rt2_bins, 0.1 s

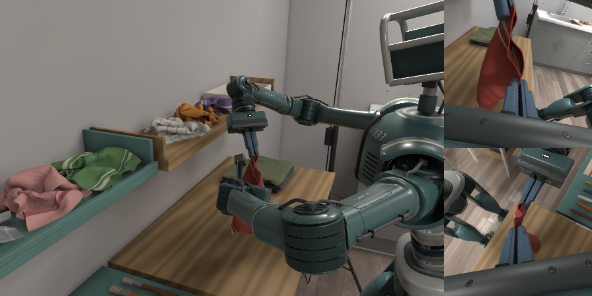R 441 30 1143, -41 46 -79, 74 68 2, 2. L 400 104 1065, 0 -94 -34, -100 1 -1, 3. Base. Camera 138 973 1509, 37 -87 -33, -92 -39 1

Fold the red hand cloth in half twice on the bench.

0 124 122 127 131 130 118 255 126 126 131 135 127 128 255 128 128 128
